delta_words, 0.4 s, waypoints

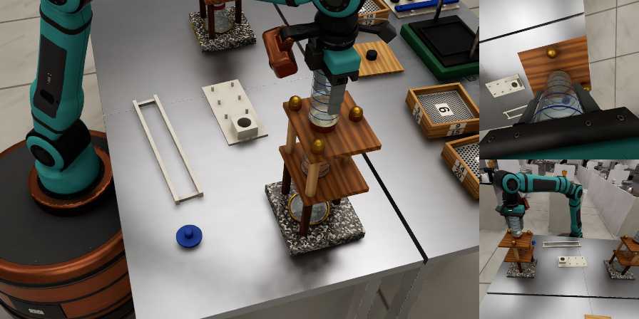R 157 638 723, 1 100 0, 27 0 -96, 58. Base. Camera 1008, 0 75 67, 100 0 0

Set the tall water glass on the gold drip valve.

R right 1 down 13 tipaway 0 close 11 B500500500
